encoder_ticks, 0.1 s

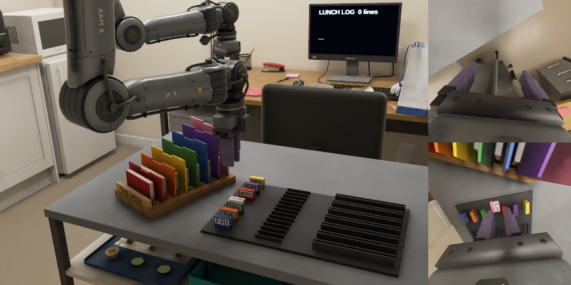R joints -11 4 -21 103 -11 -91 83, 332 -115 960, 0 0 -100, 77 63 0, 24. L joints 23 4 11 75 0 -99 -11, 555 350 1048, 0 0 -100, 0 100 0, 94. Torso joints 689. Base. Camera -128 -1056 1410, 38 85 -36, 91 -42 -4
1918,2095,1812,3221,1924,1013,2991,24,2309,2099,2167,2904,2046,926,1920,94,689,0,0,2048

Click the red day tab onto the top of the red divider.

1954,2085,1849,3136,1917,1060,2957,24,2309,2099,2168,2904,2046,926,1920,94,689,0,0,2048
